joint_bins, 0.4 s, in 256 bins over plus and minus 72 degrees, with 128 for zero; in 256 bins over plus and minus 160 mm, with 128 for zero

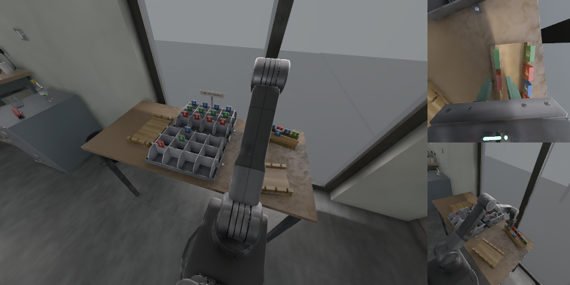R joints -2 55 58 0 67 -76, 701 -36 103, 1 1 -100, 98 -20 0, 31. Torso joints 448. Base. Head 19 46. Camera -91 26 691, 66 23 -72, 33 -95 0

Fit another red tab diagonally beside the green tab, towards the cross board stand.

128 130 129 128 125 128 73 128 128 128 128 128 128
